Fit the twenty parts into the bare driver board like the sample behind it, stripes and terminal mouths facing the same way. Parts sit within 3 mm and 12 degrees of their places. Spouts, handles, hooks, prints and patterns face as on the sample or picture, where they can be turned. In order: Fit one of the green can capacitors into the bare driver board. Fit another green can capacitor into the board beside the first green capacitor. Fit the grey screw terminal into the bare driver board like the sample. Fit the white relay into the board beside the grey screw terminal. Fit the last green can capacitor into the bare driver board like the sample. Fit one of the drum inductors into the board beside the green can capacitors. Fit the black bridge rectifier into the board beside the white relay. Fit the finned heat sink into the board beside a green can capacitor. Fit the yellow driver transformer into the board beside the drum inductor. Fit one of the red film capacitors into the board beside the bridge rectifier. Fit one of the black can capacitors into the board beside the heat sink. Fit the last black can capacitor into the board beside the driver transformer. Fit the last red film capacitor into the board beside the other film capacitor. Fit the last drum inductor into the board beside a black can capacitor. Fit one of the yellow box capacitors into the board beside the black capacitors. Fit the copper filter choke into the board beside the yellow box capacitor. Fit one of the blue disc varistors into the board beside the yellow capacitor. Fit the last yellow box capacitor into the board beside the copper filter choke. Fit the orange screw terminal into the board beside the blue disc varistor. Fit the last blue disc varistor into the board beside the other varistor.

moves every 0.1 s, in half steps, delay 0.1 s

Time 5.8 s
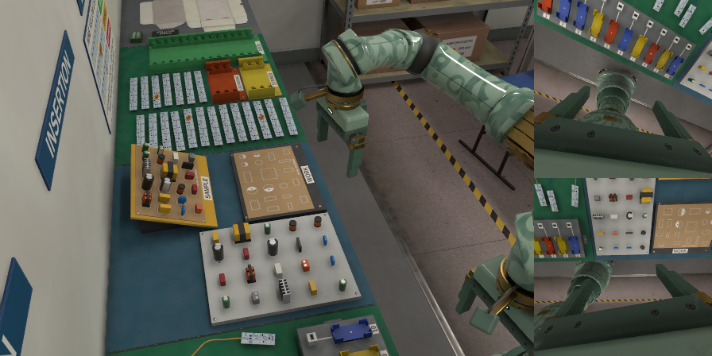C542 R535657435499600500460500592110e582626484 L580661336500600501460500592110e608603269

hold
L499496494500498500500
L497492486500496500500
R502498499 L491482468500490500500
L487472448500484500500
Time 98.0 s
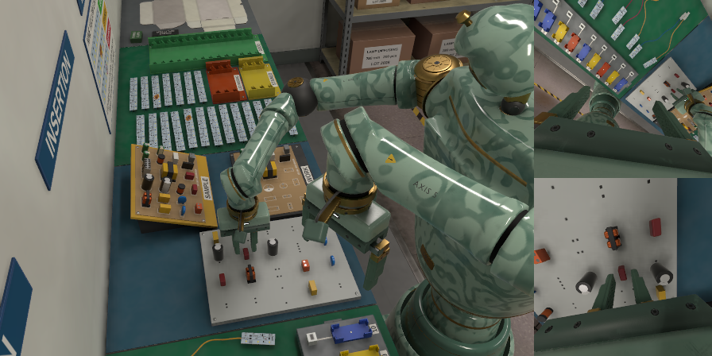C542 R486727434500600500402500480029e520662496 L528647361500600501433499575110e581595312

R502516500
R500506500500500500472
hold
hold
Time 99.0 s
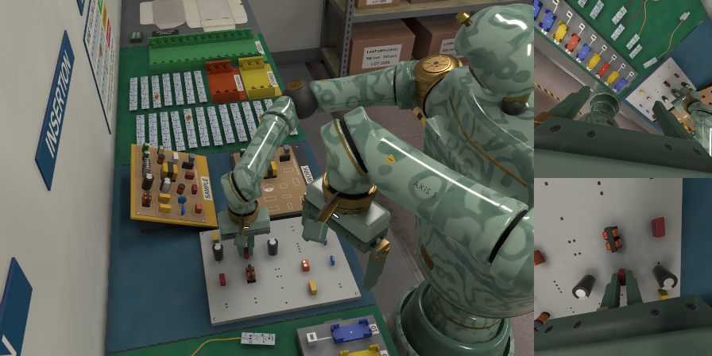C542 R486728434499600500402499480012e520663496 L528647361500600501433499575110e581595312

R510442531500512500500
R522444556500524500500
R530464579500538498500
R534486593500552498500
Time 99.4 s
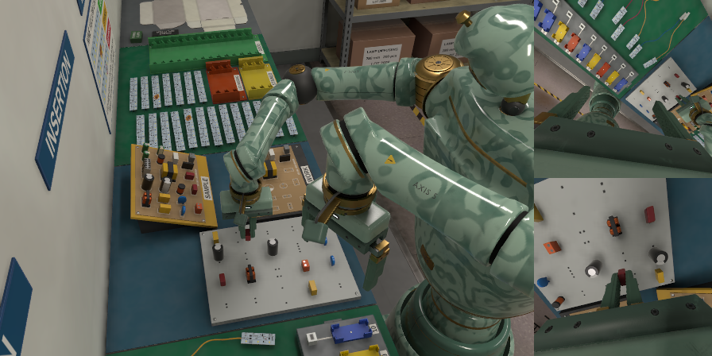C542 R489717440498600500401498489012e521656504 L528647361500600501433499575110e581595312

R537498598501562498500
R538500600501564498500
R538500600500566498500
R538502600500566498500
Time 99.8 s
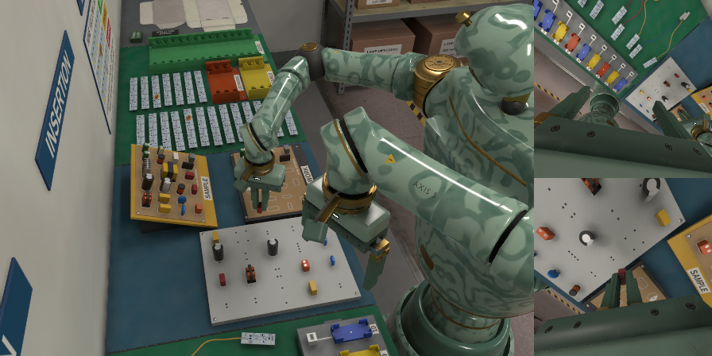C542 R496715460499600500405499532012e530652523 L528647361500600501433499575110e581595312

R538502600501566498500
R537500598501566498500
R535500598502566500500
R535500598500564500500
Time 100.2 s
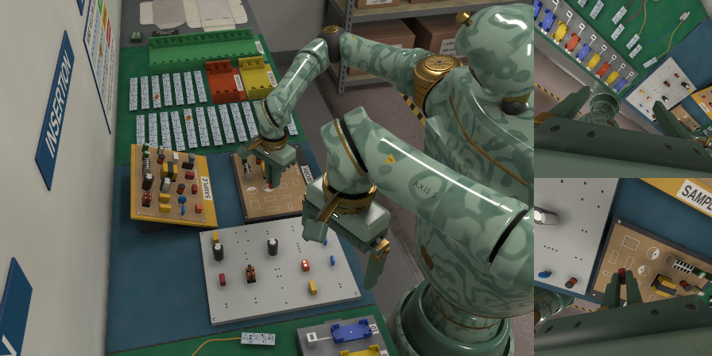C542 R504715482499600500432500573012e545649540 L528647361500600501433499575110e581595312

R535502598500558500500
R536506592500550498500
R530520579501538498500
R523532560502524500500
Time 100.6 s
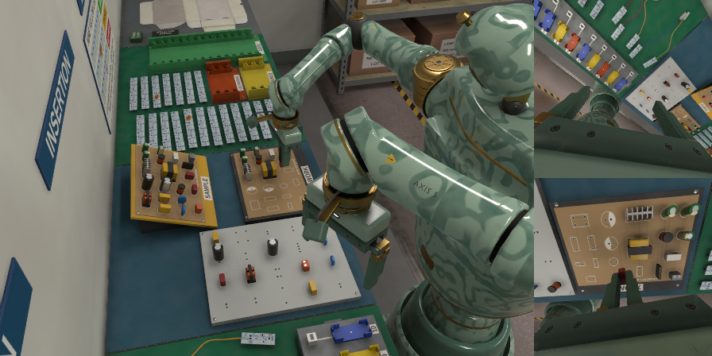C542 R512716503499600500470500595012e563646551 L528646361500600501433499575110e581595312

R512542532
R503542512
R500532502500500500500
R502518500
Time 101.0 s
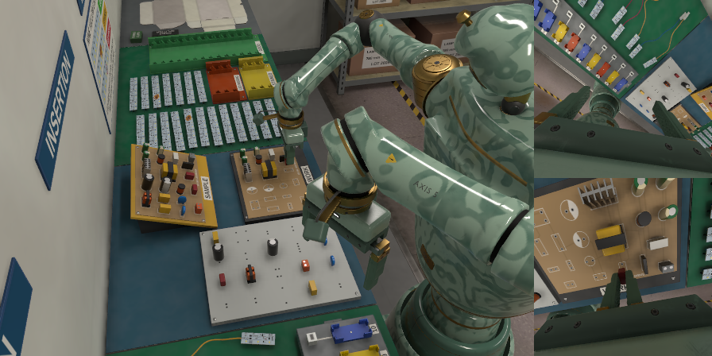C542 R515724511500600500480500598012e568646553 L528646361500600501433499575110e581595312

R501506498
hold
R500500500
hold
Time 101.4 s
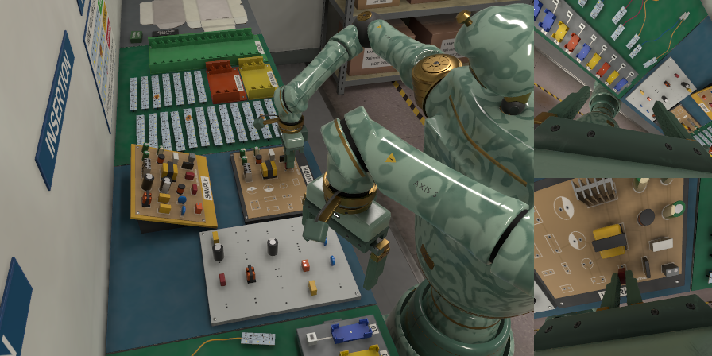C542 R515727511500600500480500598012e567647553 L528646361500600501433499575110e581595312

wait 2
R500502500
R498506500
R498508500
R500512500
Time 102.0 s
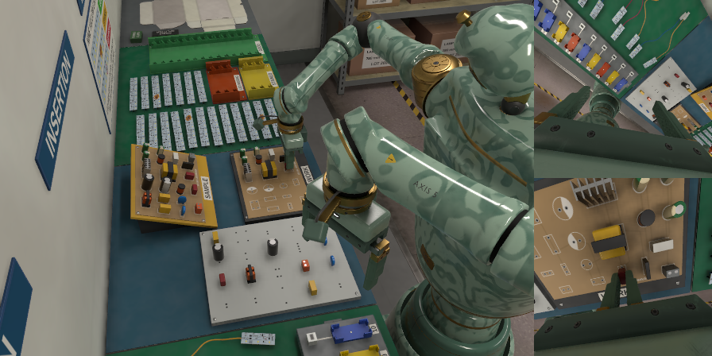C542 R515728511500600500480500598012e567647553 L528646361500600501433499575110e581595312

R502512500
hold
R502502500500500500500
hold
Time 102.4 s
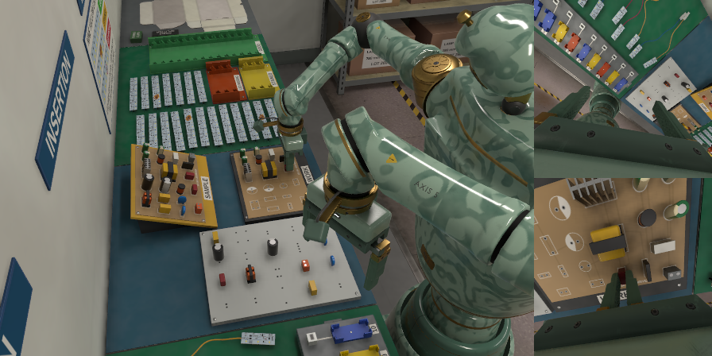C542 R515729511499600500481499598012e567647553 L528646361500600501433499575110e581595312

hold
hold
R500502500500500500510
R500502500500500500507
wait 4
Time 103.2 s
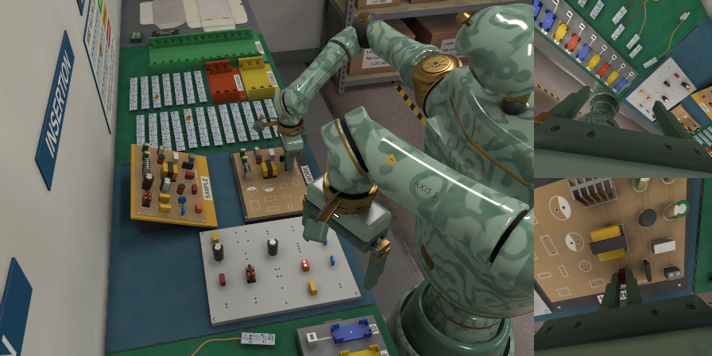C542 R515729511499600500480499598012e567647553 L528646361500600501433499575110e581595312

hold
hold
R502494500
R502486500
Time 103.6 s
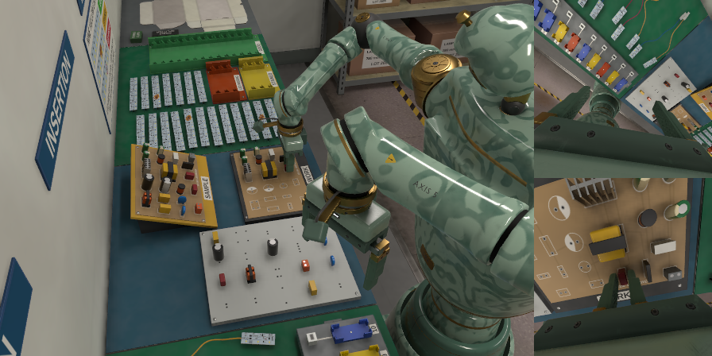C542 R515729511499600501480499598019e567647553 L528646361500600501433499575110e581595312

R500472500
R497454497
R489450480
R474456453500502500500
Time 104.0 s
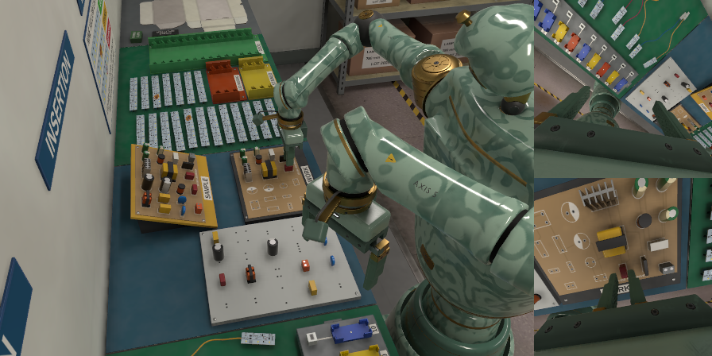C542 R514722510499600500481499598019e568646553 L528646361500600501433499575110e581595312

R462470429500504498524e433502472
R452486417500506500500e415508456
R449496412500506500500e413512448
R453500411500508500500e417514442
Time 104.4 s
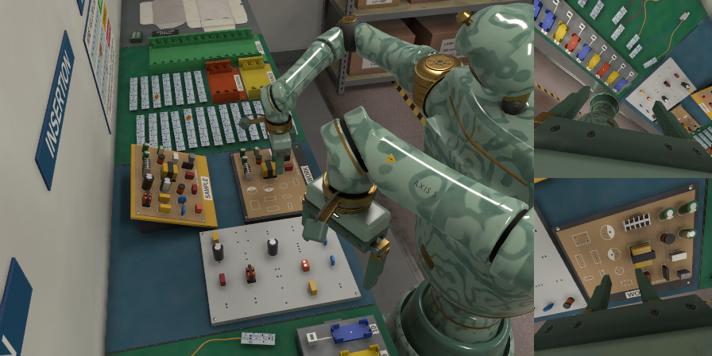C542 R505717494499600501484499599043e555647547 L528647361500600501433499575110e581595312

R453498411500508500500e423508439
R453500411500508500500e425506432
R451500411500508502500
R451498411500506502500
